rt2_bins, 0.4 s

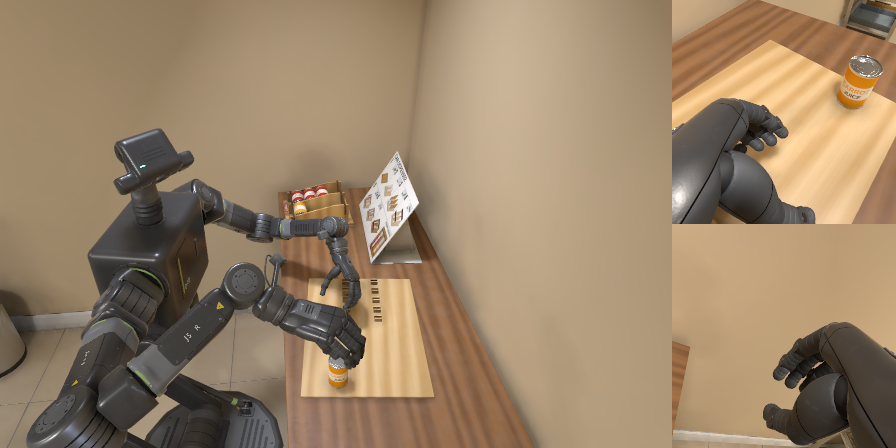R 478 -326 1197, 41 -7 -91, 89 -16 42, 24, tips 16 27 124, 21 67 125, 4 66 125, -13 67 121, -28 69 109. L 443 140 886, -37 -46 -81, -85 52 10, 74, tips 15 -2 124, 21 -91 125, 4 -91 126, -12 -92 122, -27 -92 108. Base. Camera 480 -873 1843, -3 83 -56, 100 4 1

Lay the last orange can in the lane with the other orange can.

0 128 127 128 128 128 128 190 128 128 128 128 128 128 128 128 128 128 128 128 128 128 128 147 52 125 80 151 99 60 128 128 128 128 128 128 128 128 128 128 128 128 128 128 128 128 128 128
